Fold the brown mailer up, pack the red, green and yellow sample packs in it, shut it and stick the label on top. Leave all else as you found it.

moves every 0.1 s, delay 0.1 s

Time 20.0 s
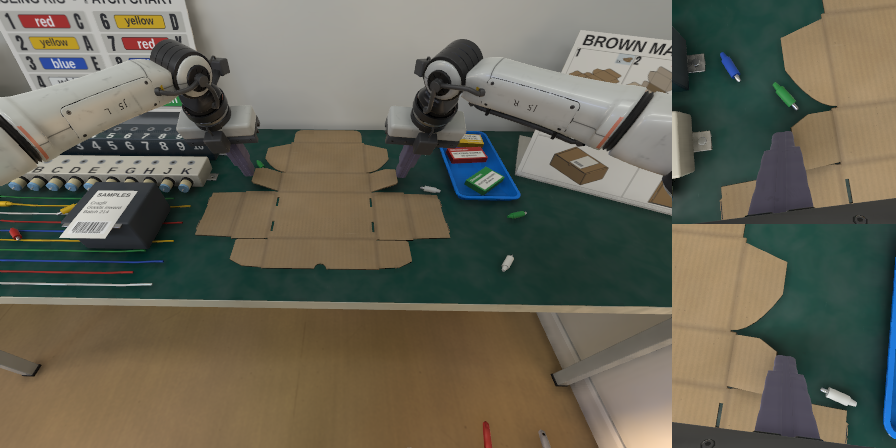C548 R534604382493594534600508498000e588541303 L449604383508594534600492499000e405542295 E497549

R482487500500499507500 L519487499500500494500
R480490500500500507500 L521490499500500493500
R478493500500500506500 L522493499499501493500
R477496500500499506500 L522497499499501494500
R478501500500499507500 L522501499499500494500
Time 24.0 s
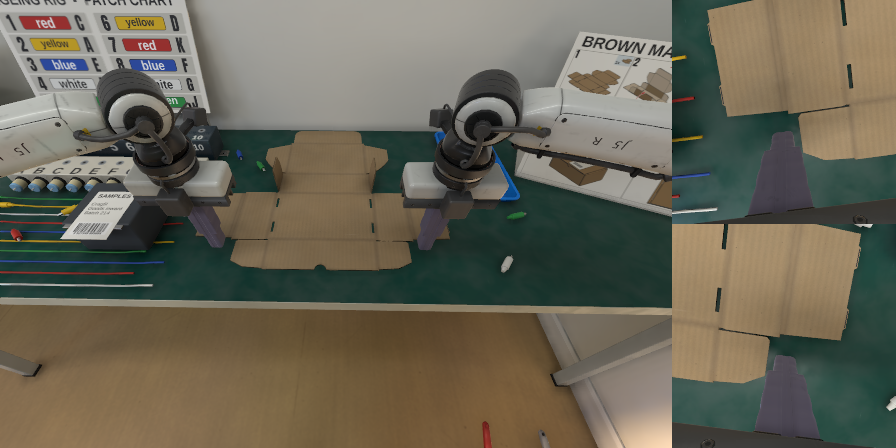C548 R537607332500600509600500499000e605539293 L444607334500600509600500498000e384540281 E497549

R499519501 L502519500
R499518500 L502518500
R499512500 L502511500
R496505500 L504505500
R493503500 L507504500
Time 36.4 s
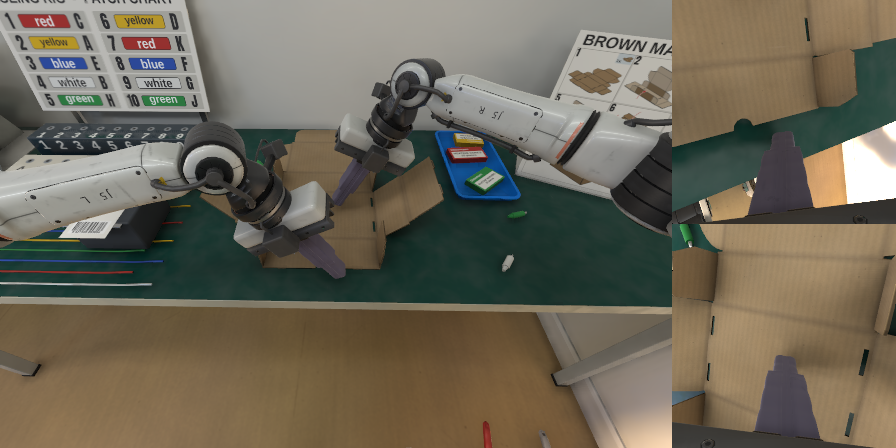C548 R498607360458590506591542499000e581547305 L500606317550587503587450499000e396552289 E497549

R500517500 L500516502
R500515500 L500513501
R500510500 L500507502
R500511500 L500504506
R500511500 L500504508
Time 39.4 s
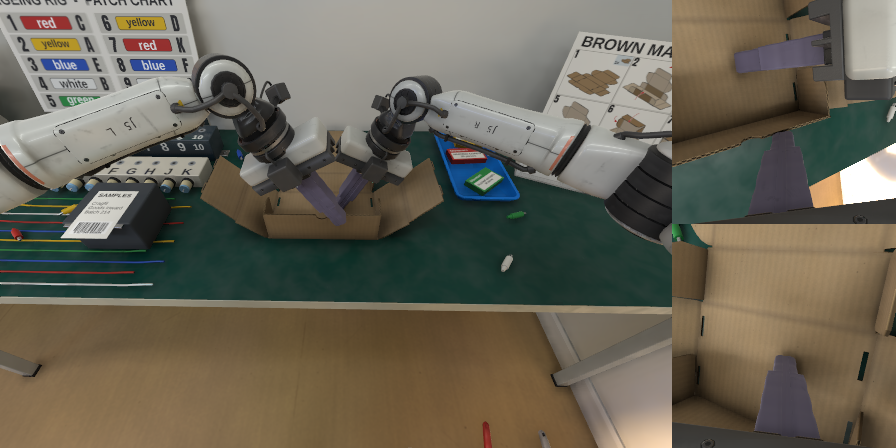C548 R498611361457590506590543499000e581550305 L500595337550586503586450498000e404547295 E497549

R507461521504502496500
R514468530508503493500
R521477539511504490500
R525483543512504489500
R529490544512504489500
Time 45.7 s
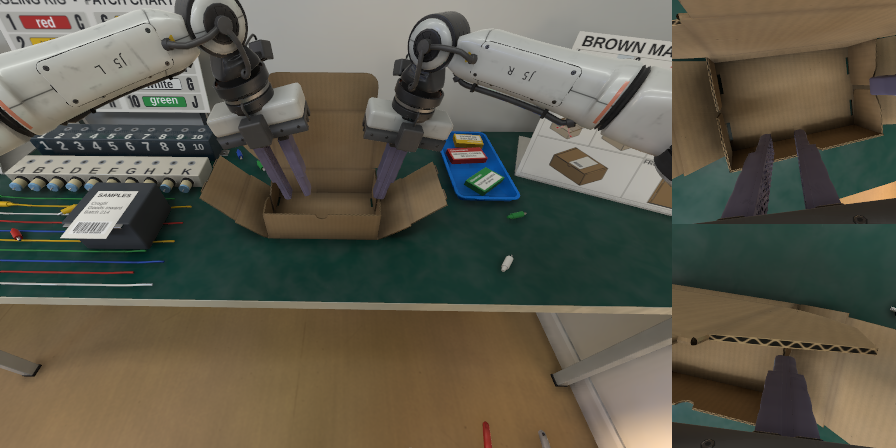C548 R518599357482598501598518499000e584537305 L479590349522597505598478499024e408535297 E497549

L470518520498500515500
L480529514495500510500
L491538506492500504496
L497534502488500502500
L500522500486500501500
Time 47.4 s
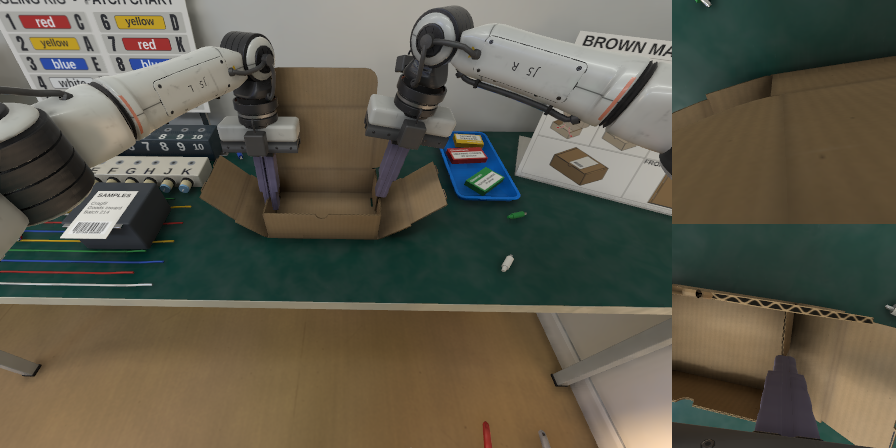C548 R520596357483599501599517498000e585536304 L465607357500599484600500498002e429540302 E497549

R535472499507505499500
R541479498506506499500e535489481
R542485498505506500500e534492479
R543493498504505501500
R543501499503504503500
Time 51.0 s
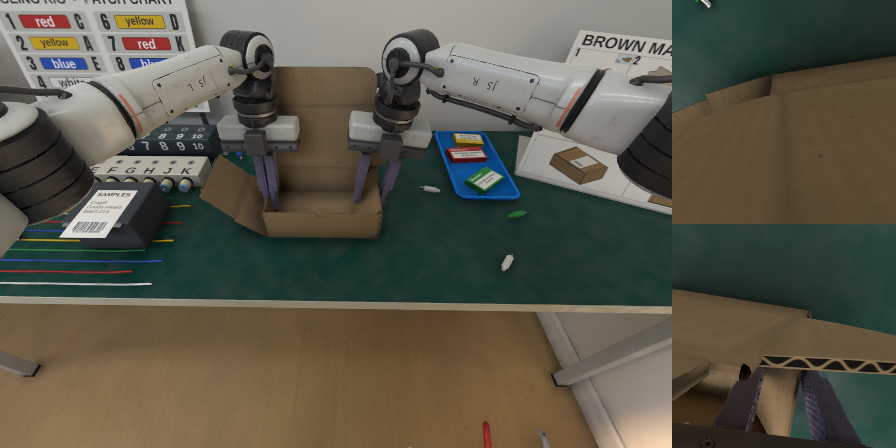C548 R514606359490600500600510499039e577537307 L465607357500599484600500498002e429540302 E497549

R503512502499500492491
R502507501500500497490
R504505501500500500490
R505504501500500500490
R507503501
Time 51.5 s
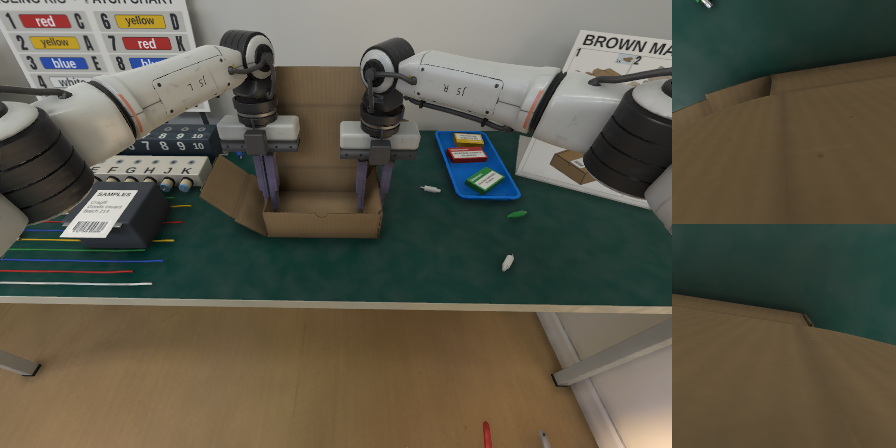C548 R515609360499600498600501499030e569538308 L465607357500599484600500498002e429540302 E497549

R508501501
R507500500500500499490
R507499501500500499490
R505499501499501500492
R504499501499501500492 L500505499
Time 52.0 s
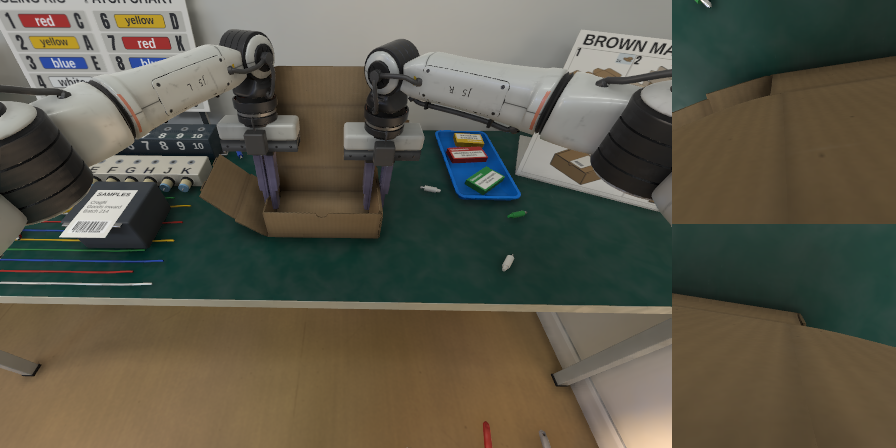C548 R517609360499600498600500499014e571538308 L465607357500599484600500498002e429540302 E497549

R503499501500500499494
R502499501500500499494
R502499501500500500495
R501499500500500500495
R501499500500500500495
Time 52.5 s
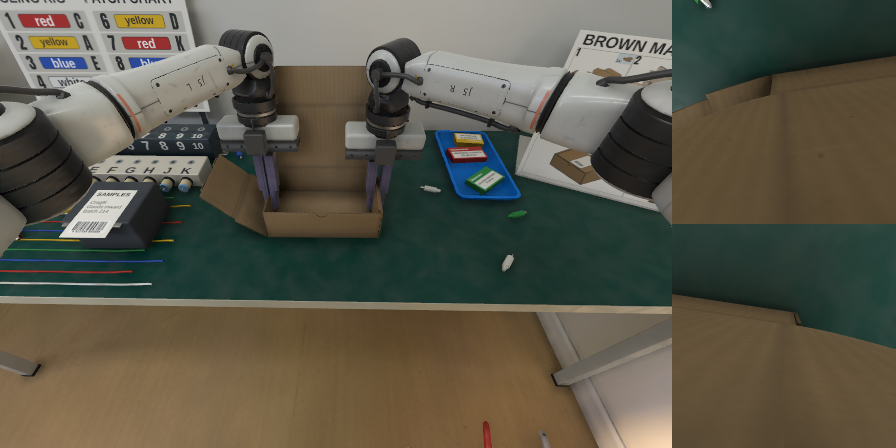C548 R518609360500600498600500499009e571538308 L465607357500599484600500498002e429540302 E497549

hold
hold
hold
hold
hold
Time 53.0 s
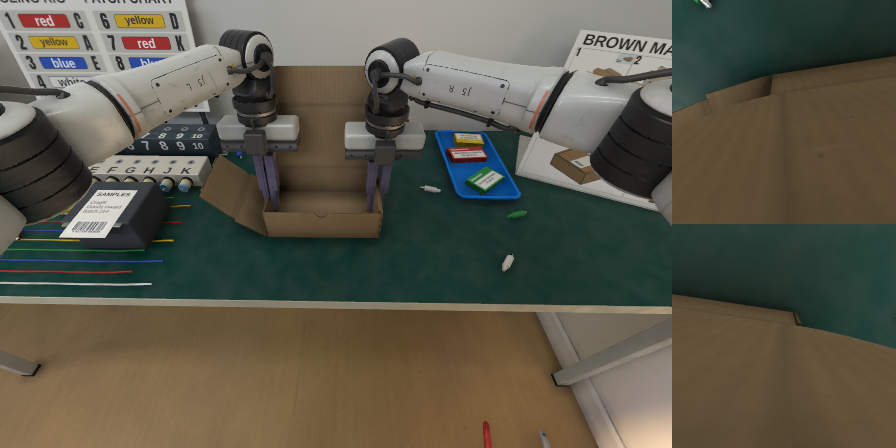C548 R518609359501600498600499499008e570537308 L465607357500599484600499498002e429540302 E497549

hold
L500500500500500500500
R500499501
hold
L500501500
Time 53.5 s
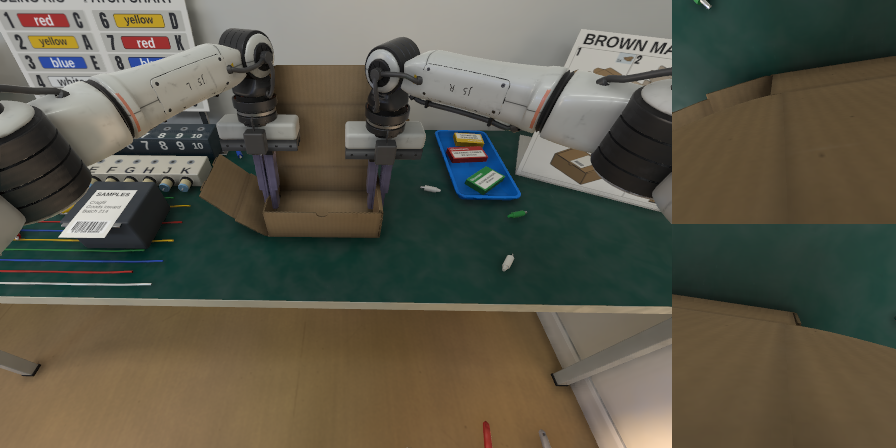C548 R518609359501600498600499499008e571537308 L465607357500599484600500498002e429539302 E497549

R500500500500500501507 L500501500500500500518
hold
hold
hold
hold
hold
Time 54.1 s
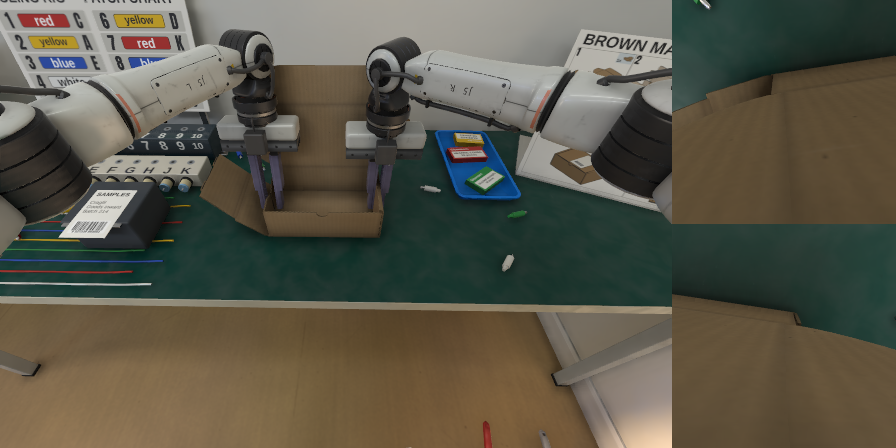C548 R518609359500600498600500499009e571537308 L465607357500599484600500498020e429540302 E497549

L500499500
R499501500 L500491501506500500500
R500503500 L499480502515500500500
R500503500 L500470500517500498500
R500503500 L503463497512500494500
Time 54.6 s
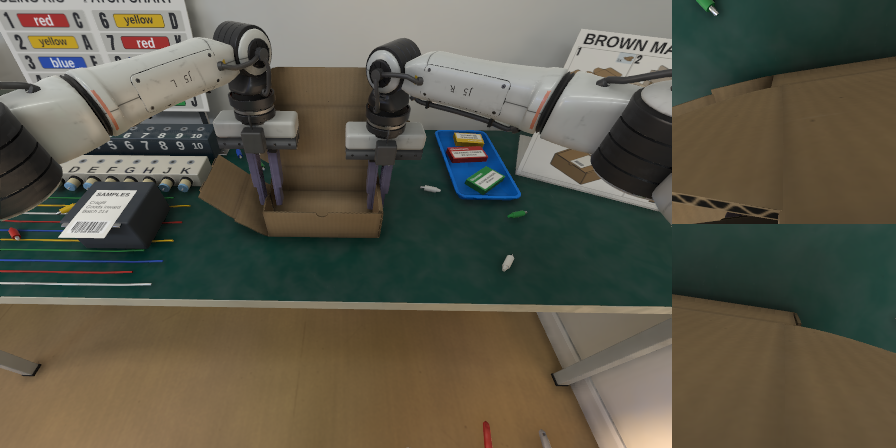C548 R518609359500600498600500499009e571538308 L465603358500600495600500498020e420537300 E497549

L511465494511502490497
L526474488515504486500
L538483483520505483500
L546487480523507480500
L551490481525508479497
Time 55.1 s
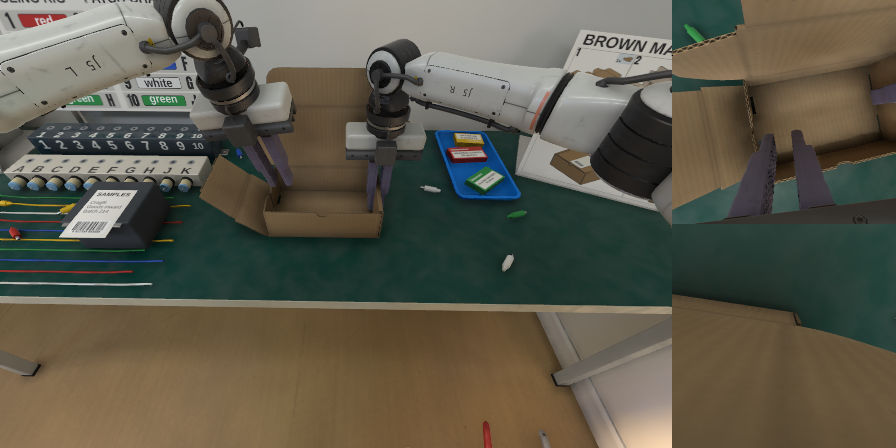C548 R518609360500600498600500499009e571538308 L475587353520595525598481491017e401534293 E497549

L555496485526509480500
L559501490525510482497
L560507496524511485500
L554512500520510488497
R500505500 L539515502512506493500
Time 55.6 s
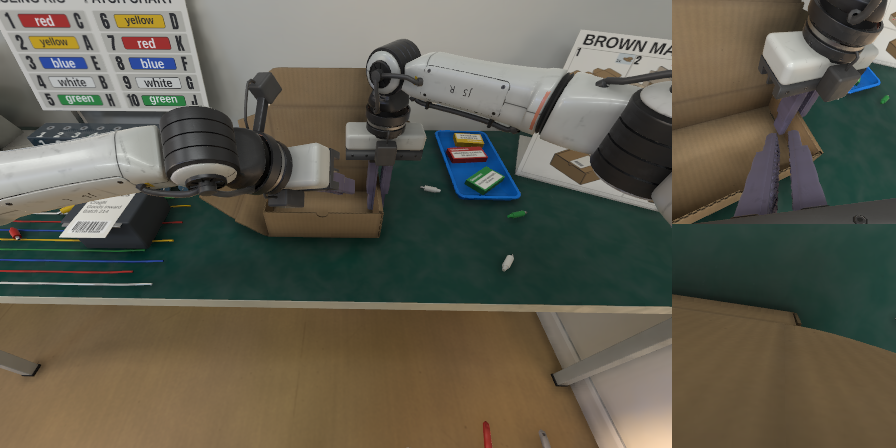C548 R518609360500600498600500499009e571538308 L505585346555561556583461461011e396549289 E497549

R500506500 L522517503505503497497
R500507500 L509518503502501499500
L502519502
L500518501
L500522501
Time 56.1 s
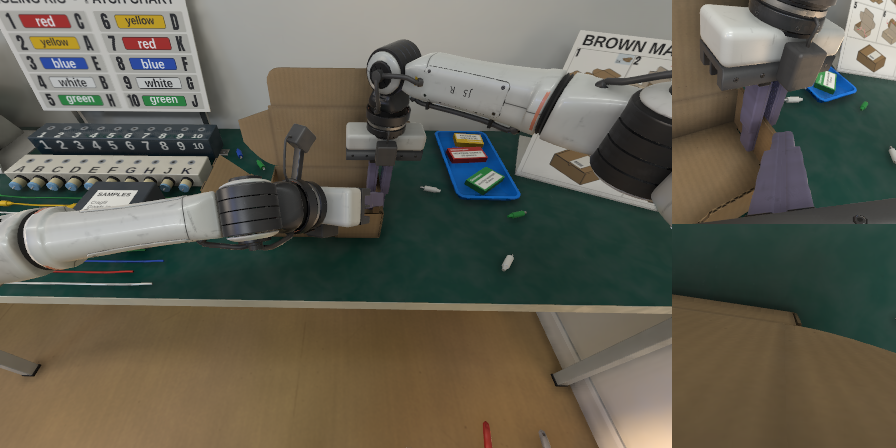C548 R518610360500600498600500499009e571538308 L517592347563549560578461451000e401561290 E497549

L500523501
R499506500500500500507 L500524501
hold
R499506500500500499500 L500520501
L499511501
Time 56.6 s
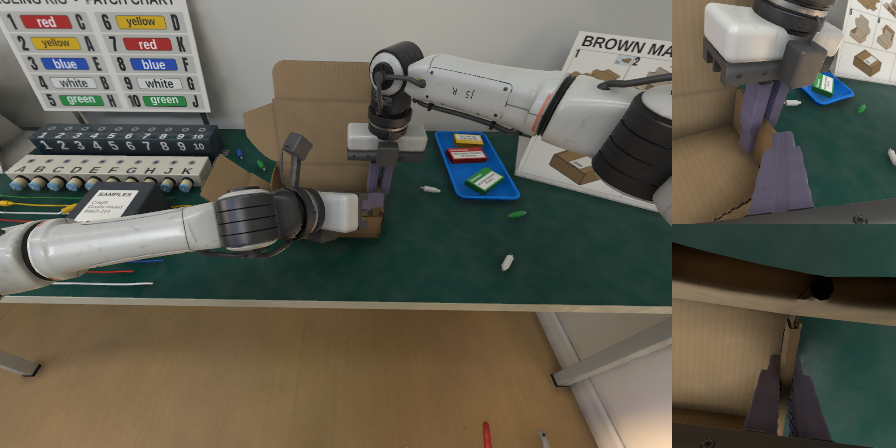C548 R518610360499600498600501498009e572538308 L517592347565546561576460449000e401563289 E497549

L497501500
R500504500 L492491498496499504500
R500503500 L481481499494498504500
L466481502487495507500
L455485504480493510500
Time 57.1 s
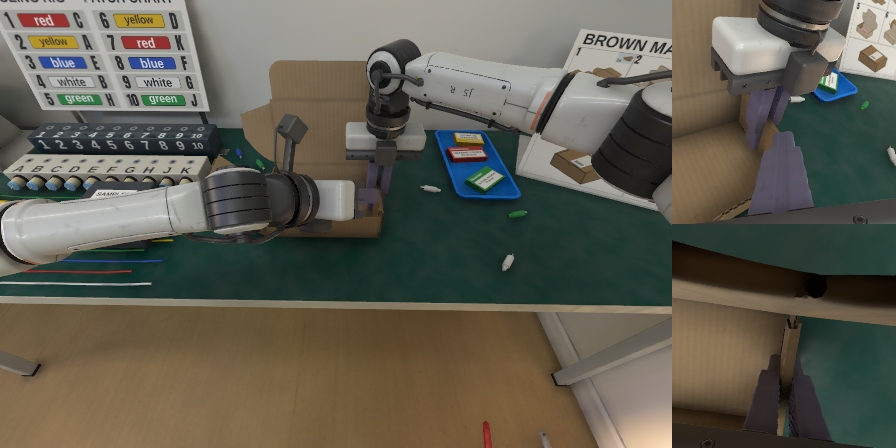C548 R518609360500600498600500499009e571538308 L512588346561553559579460454000e398556289 E497549

L447488506476491512500
L443490507476491513516
L442491509478491512500
L442493511480492512500
L441495514482492512500
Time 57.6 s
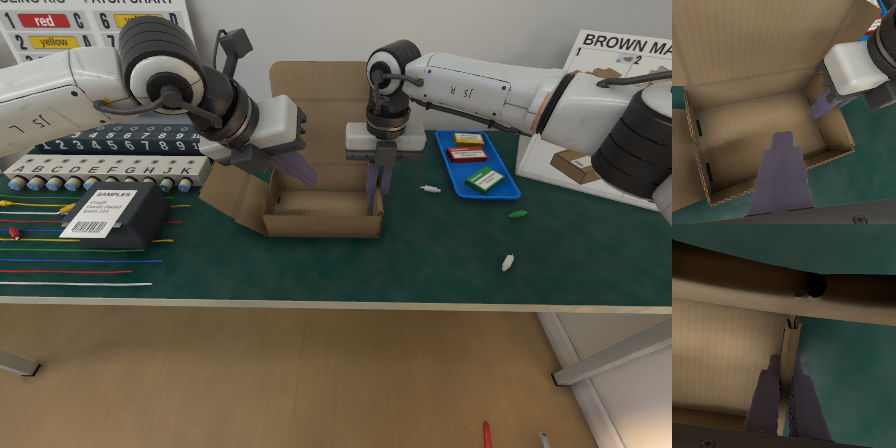C548 R518610360500600498600500499009e571538308 L484581349539583539592465483000e392536288 E497549

L440497515484492511500
L440498514486492510500
L440499512488493508500
L441501509493494505500
L445506505498495501500
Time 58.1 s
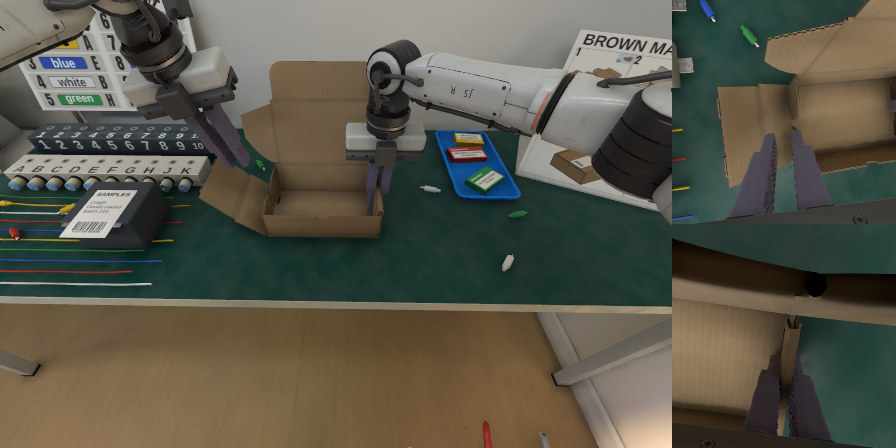C548 R518610360500600498600500499009e571538308 L452579356519597517598480504016e393530288 E497549

L453512502500496498500
L466520501501497497500
L484530501
L497532501501500499500
L502519501
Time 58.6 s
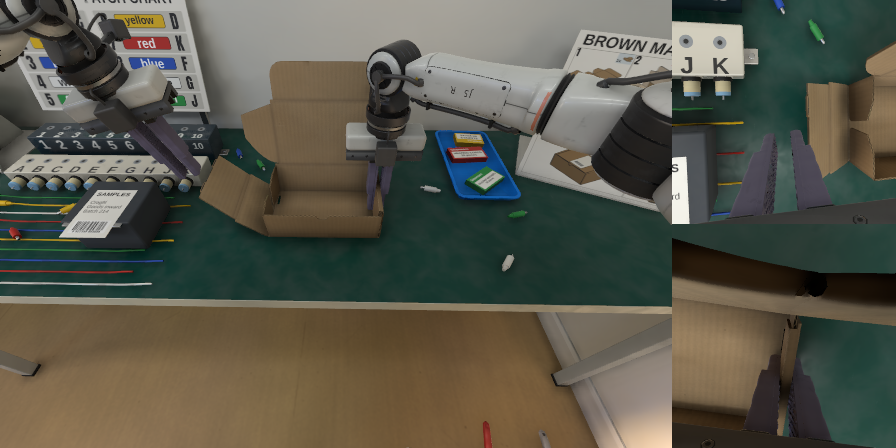C548 R518610360500600498600500499009e571538308 L431588358520596517597478510016e383535280 E497549

L501505500
hold
hold
L502479499500500501497e501487500
L508460497501501501500
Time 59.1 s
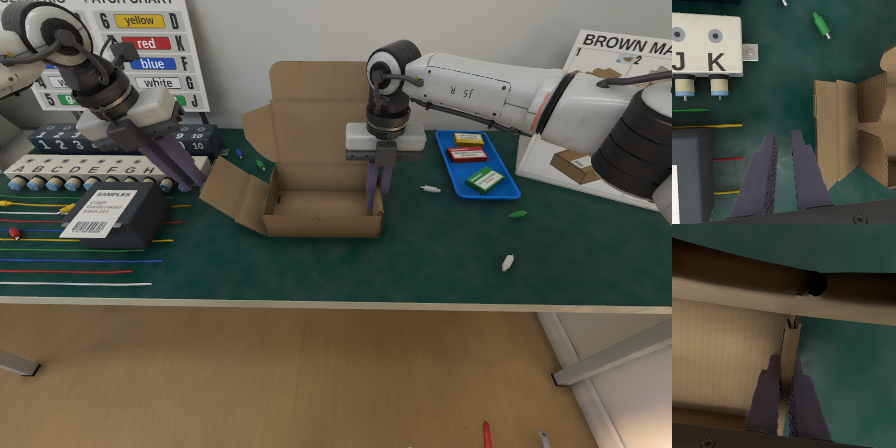C548 R518610360500600498600500499009e571538308 L431593358521596518597477510016e383538280 E497549

L529467492503503500500
L549486488505505499497
L559495487507507498500
L561497486509507496497
L563500487511507494500
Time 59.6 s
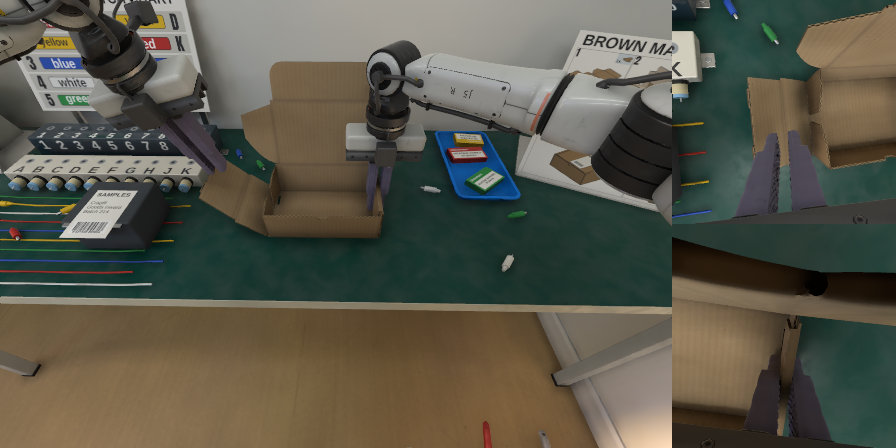C548 R518610360500600498600500499009e571538308 L449580353523595524597476501010e385532282 E497549

L563503489513507492497
L564505490516508490500e507509506
L564506491518508489500
L564509494519509489500
L563511498521509488500
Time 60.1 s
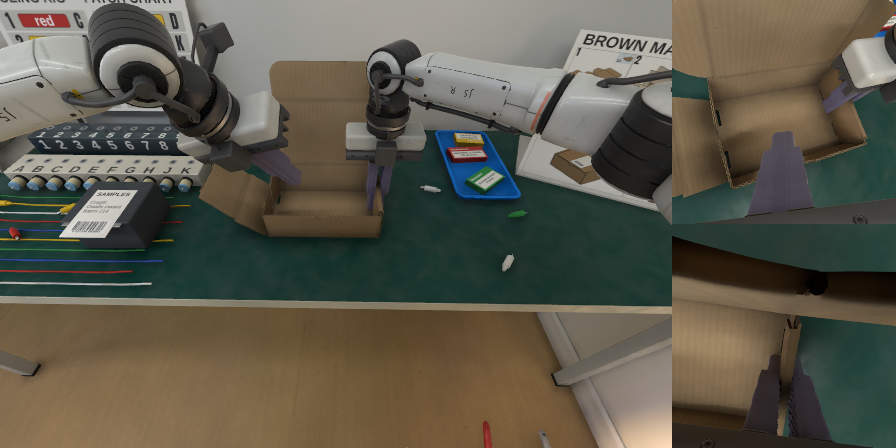C548 R518610360500600498600500499009e571538308 L484581347540581544592465480000e390536286 E497549

L560512501522510488500
L555513502520510488500
L540514503514506492500
L524514504507503496500
R500504500 L510516503
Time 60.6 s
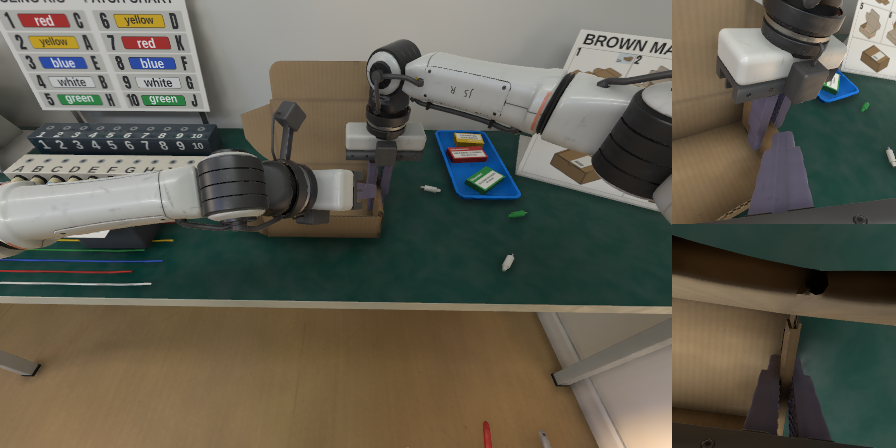C548 R518610360500600498600500499009e571538308 L515588346561553559579460453000e400554291 E497549

R501505501 L502518502
L500516501
L499518501
L499521501
L499523501
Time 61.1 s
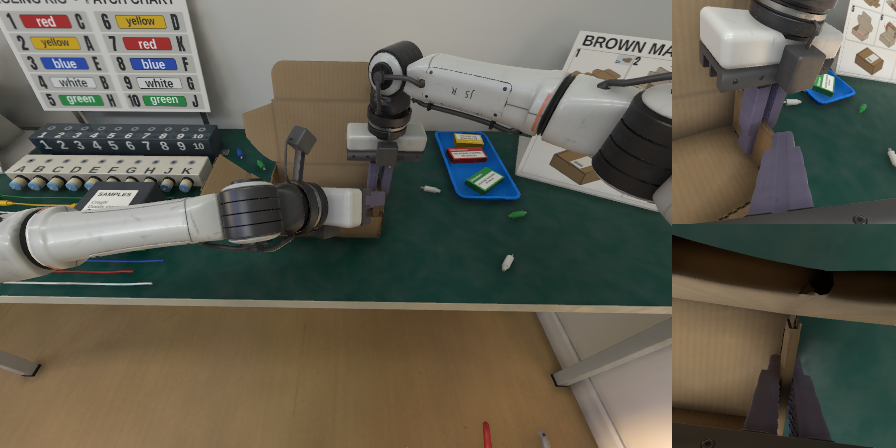C548 R518610360499600499600501499009e571538308 L518592347564548560577460450000e401560290 E497549

hold
hold
hold
L498527502
L497531502
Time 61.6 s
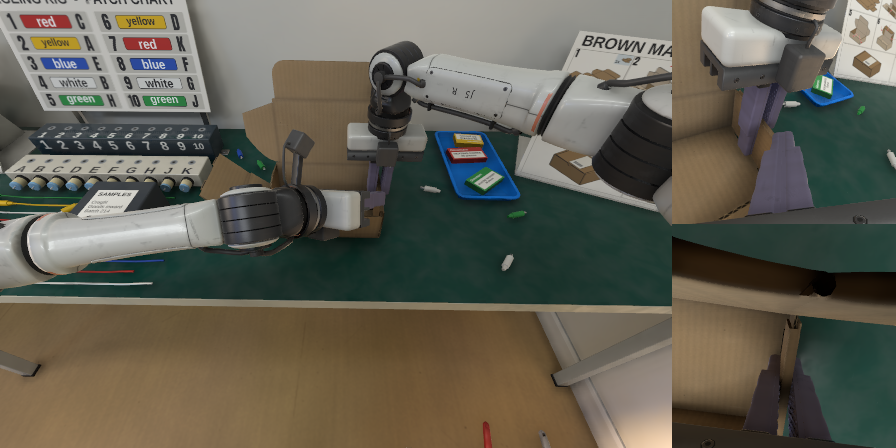C548 R518610360499600499600501498009e572538308 L518592348565546561576460449000e401561290 E497549

L497534503
L497536503
hold
hold
hold
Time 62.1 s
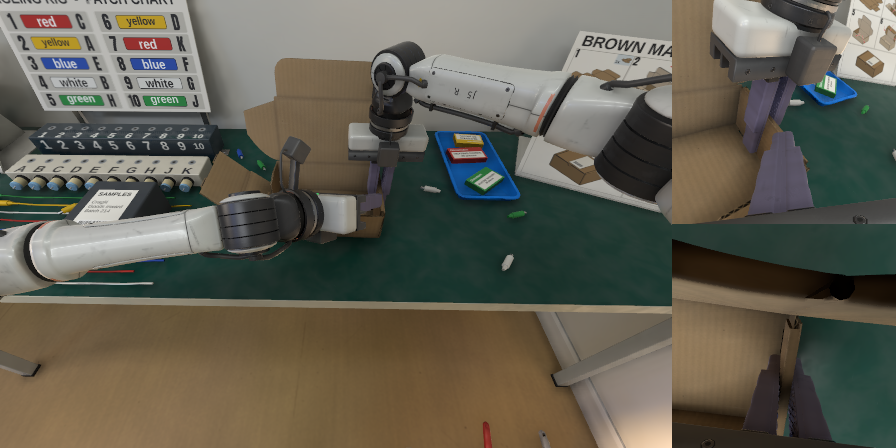C548 R518610361498600499600502498010e572538308 L517594349565545561576460449000e400563289 E497549

hold
L501513499
L504486500
L499473497499500502500
L490470496498499501500
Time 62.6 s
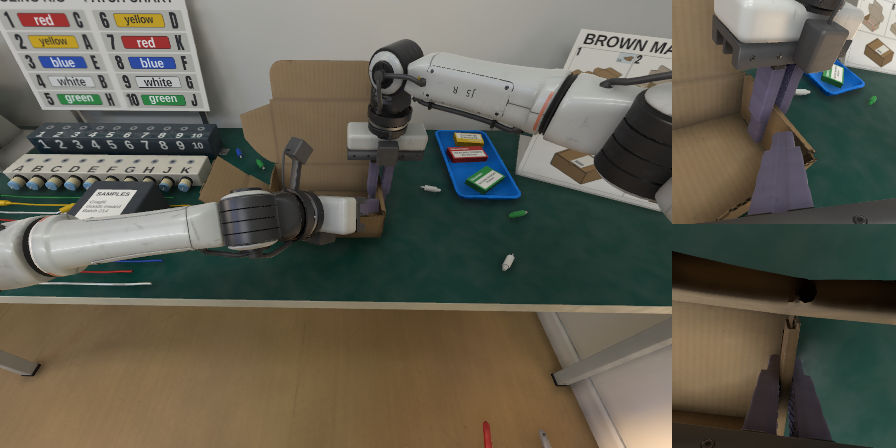C548 R518609360499600498600501499010e571538308 L516596347562551559578460452000e401560289 E497549

L473479500490496505500
L460485504483494509500
R500504501500500500500 L453488506478493511500
L450492507475491513524
L450498509475491516500
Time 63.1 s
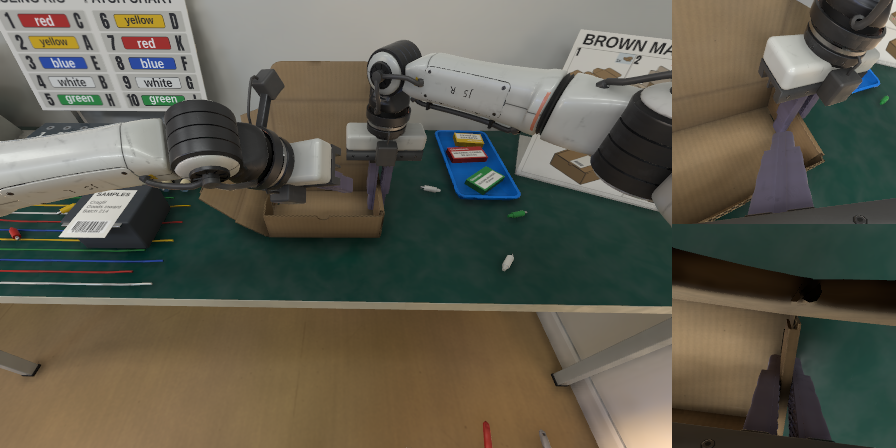C548 R518610360500600498600500499009e571538308 L500584348551569551586461468000e395542289 E497549

L452504512477493519500
L454510515478494521500
L456515517478494521500
L461519516481495519500
L469524512484496516500
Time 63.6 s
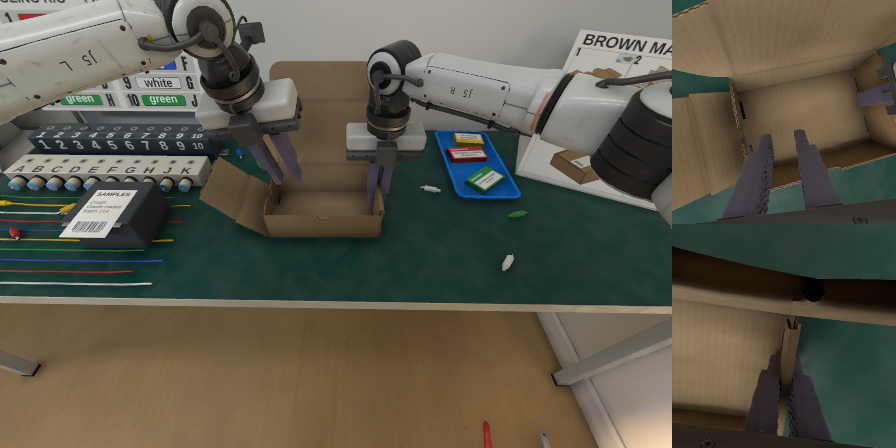C548 R518610360500600498600500499009e571538308 L474587355517597519599485493024e405530295 E497549

L482533507488497511500
L493541504492499505496
L498536502
L499525501500500501476
L499513500
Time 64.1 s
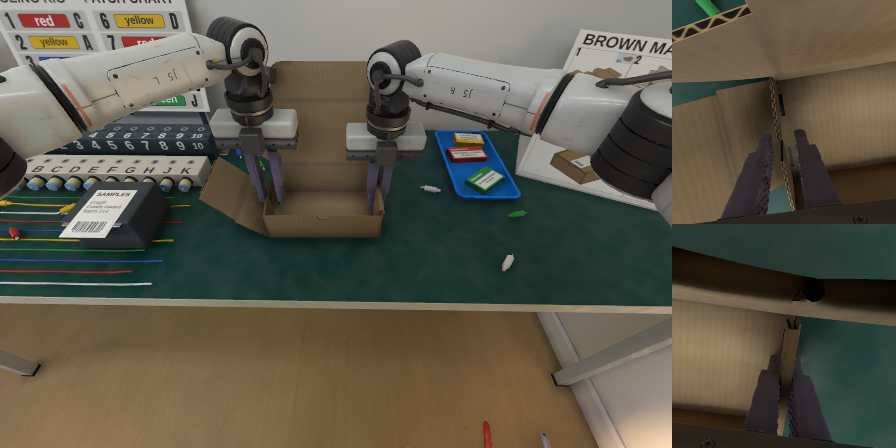C548 R518610360500600498600500499009e571538308 L466604358500600499600500498024e418536300 E497549

hold
hold
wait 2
L500504501
L500507501
L500510501
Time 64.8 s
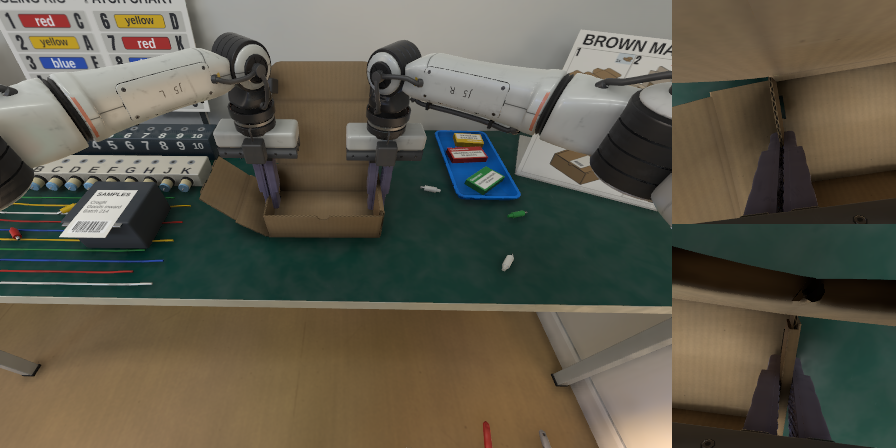C548 R518610360500600498600500499009e571538308 L466607358500600500600500498002e418537300 E497549

L500513501
L500515501
L499516501
hold
L498516501500500500500
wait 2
R500501501500500500510 L499516500500499500507
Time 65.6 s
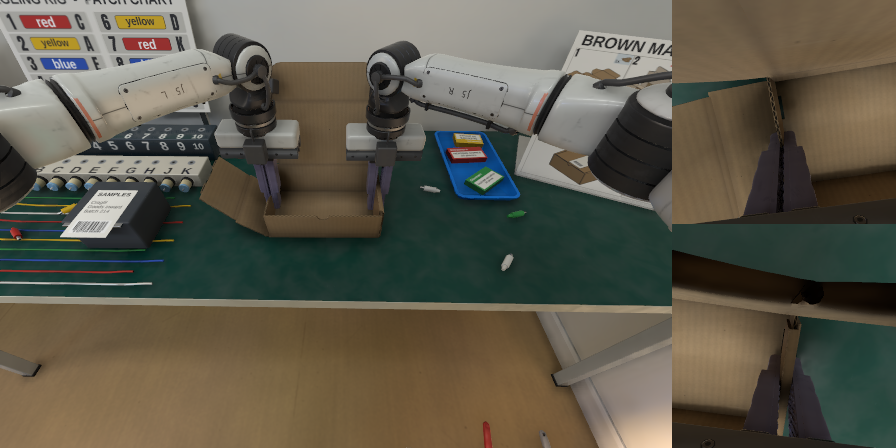C548 R518610361500600498600500499009e570538308 L466607358500600500600500498002e418537301 E497549

R501499501500499500504
R501498501
L499516500
hold
hold
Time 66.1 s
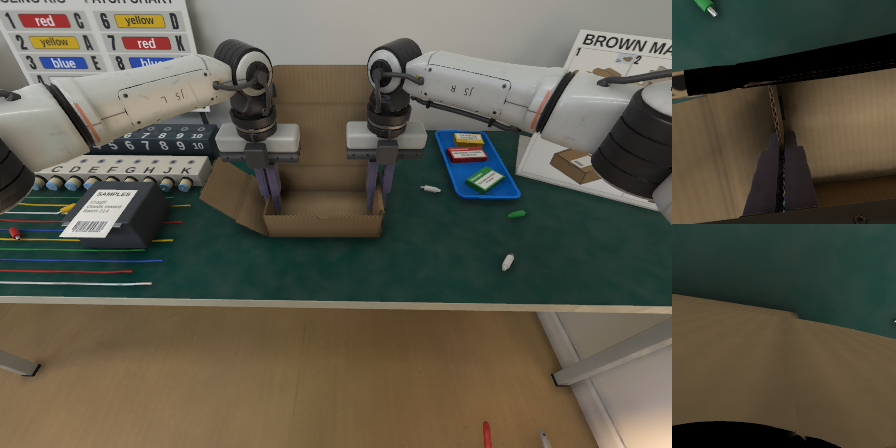C548 R518609360500600498600500500013e571538308 L466609358500600501600500499003e418538300 E497549

hold
R500501501
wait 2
R500501501500500500487 L500507500499500500490
hold
L500506500
hold
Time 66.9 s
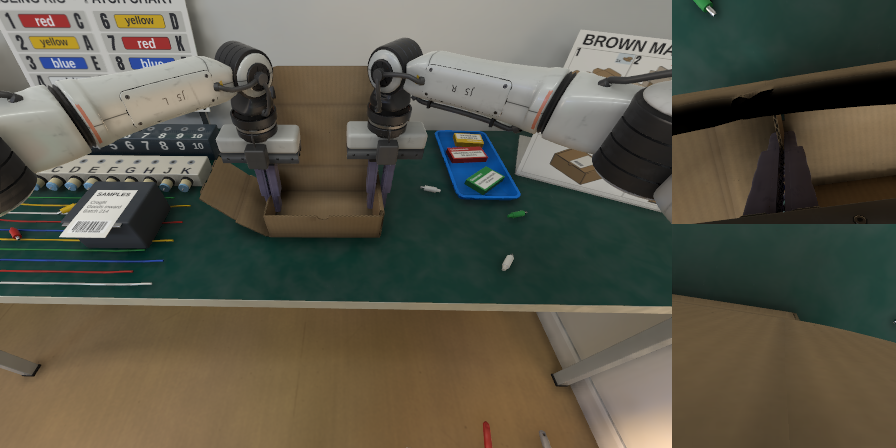C548 R518609360500600499600500500013e571538308 L466609358500600500600500499003e418538300 E497549

R500502501
R501502501 L499506500500500500516
R501503501 L499504500
R501504501 L500501499
L500495492503500500500
L500489485507500500500
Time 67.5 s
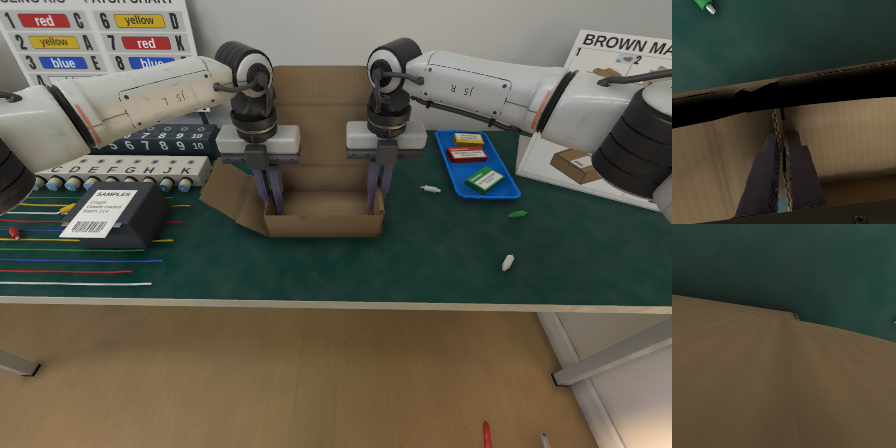C548 R518609360500600498600500500008e571538308 L466609357500600501600500499018e418538300 E497549

L500490489
L500497497502500500500
hold
hold
hold
L500500500499500500482
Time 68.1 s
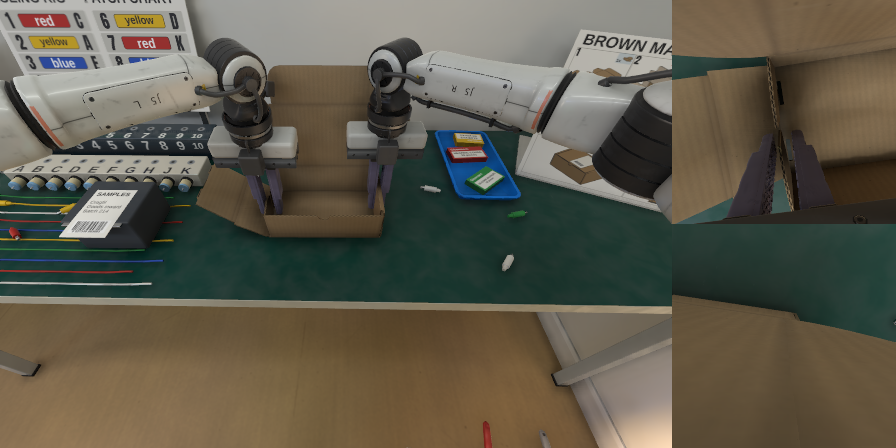C548 R518609360500600499600500500008e571538308 L466606353500600508600500499019e411536298 E497549

hold
hold
hold
hold
hold
